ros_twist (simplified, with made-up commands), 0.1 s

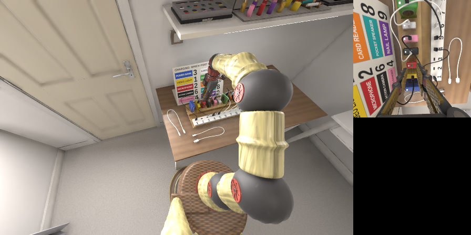R 609 -10 154, -1 3 -100, -96 -26 1, 27. Base. Camera 44 192 816, 51 0 -86, 1 -100 0

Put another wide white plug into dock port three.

twist: {linear: {x: -0.009, y: -0.006, z: 0.044}, angular: {x: 0.00, y: 0.00, z: 0.00}}
gripper: {position: 0.027}
cmd_vel: {linear: {x: 0.000, y: 0.000}, angular: {z: 0.00}}
